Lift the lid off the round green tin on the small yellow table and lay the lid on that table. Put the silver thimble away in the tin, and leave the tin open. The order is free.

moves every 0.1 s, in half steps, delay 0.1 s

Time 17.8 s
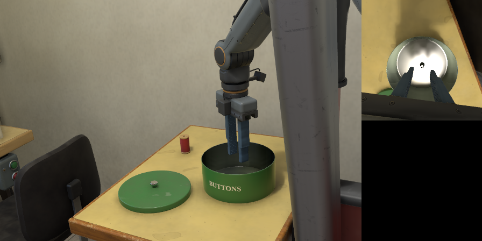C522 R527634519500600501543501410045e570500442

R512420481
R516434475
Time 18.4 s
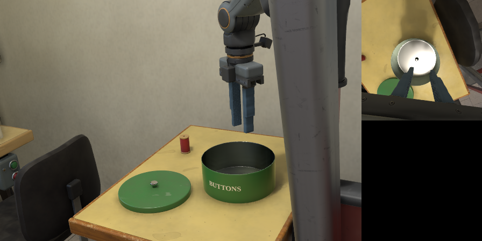C522 R531615512500600501543501410045e576493431

hold
hold
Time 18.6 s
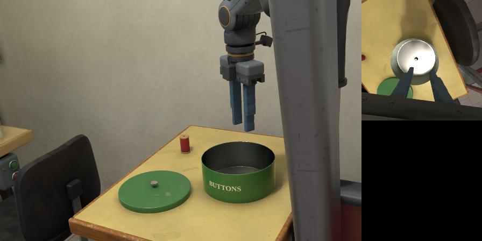C522 R531615512500600501543501410045e576493432

hold
hold
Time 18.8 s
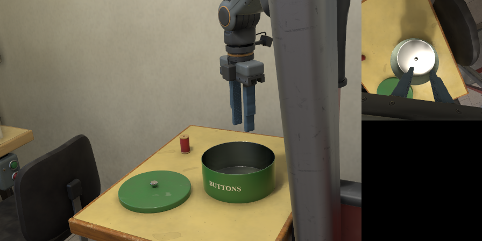C522 R531615512500600501543501410045e576493432

hold
hold
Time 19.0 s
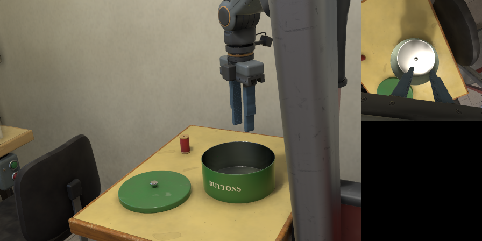C522 R531615512500600501543501410045e576493432

hold
hold
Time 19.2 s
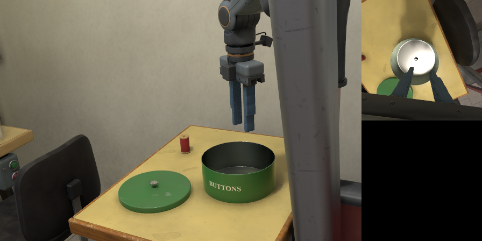C522 R531615512500600501543501410045e576493432

hold
hold
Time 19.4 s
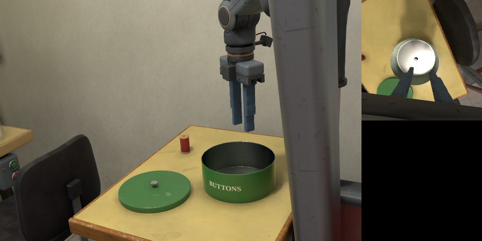C522 R531615512500600501543501410045e576493432

done
